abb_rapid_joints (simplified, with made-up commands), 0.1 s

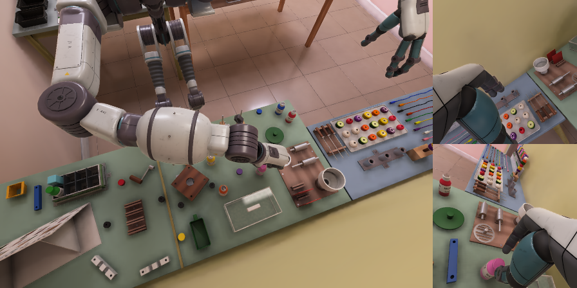R joints 122 10 -91 78 93 -51 -9, 783 251 100, -1 0 -100, 27 96 0, 16, tips 22 33 153, 23 83 155, 9 55 91. L joints 100 99 -47 102 94 -70 6, 599 660 325, 0 0 -100, -100 0 0, 119, tips 22 14 152, 30 -130 154, 6 -130 154. Torso joints 292. Base. Camera 957 14 767, -41 12 -91, 27 96 0
T_ROB_R: MoveAbsJ [122.4,10.2,-91.3,77.8,92.9,-50.7,-8.5], v10, fine, tool0;
T_ROB_R: g_MoveTo 16.0;
T_ROB_R: Set_thumb [21.5,32.7,153.4];
T_ROB_R: Set_index [23.0,82.9,154.9];
T_ROB_R: Set_middle [8.7,55.3,90.6];
T_ROB_L: MoveAbsJ [99.9,99.4,-46.5,102.4,94.5,-69.8,5.9], v10, fine, tool0;
T_ROB_L: g_MoveTo 119.0;
T_ROB_L: Set_thumb [21.6,13.6,151.9];
T_ROB_L: Set_index [29.9,-129.6,153.6];
T_ROB_L: Set_middle [5.8,-130.1,154.5];
Set_torso [291.7];
Set_base [0.0,0.0,0.0];

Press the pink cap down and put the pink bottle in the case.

T_ROB_R: MoveAbsJ [122.6,10.3,-91.2,77.9,92.9,-50.9,-8.5], v10, fine, tool0;
T_ROB_R: g_MoveTo 16.6;
T_ROB_R: Set_thumb [21.3,32.5,153.3];
T_ROB_R: Set_index [22.9,83.1,155.0];
T_ROB_R: Set_middle [8.7,55.4,91.8];
